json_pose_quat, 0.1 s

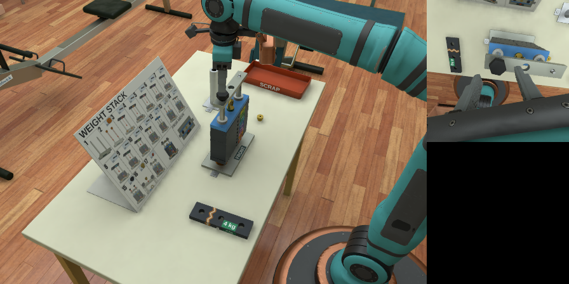R 474 329 337, 0 0 -100, 91 -42 0, 55. Base. Camera -282 629 914, 67 -24 -71, -34 -94 0
{"arm": {"position": [0.474, 0.329, 0.337], "rotation": [0.001, -0.842, -0.540, -0.001], "gripper": 0.055}, "base": [0.000, 0.000, 0.000]}

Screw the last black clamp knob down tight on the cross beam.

{"arm": {"position": [0.473, 0.330, 0.337], "rotation": [0.001, -0.841, -0.541, -0.001]}, "base": [0.001, -0.001, 0.001]}
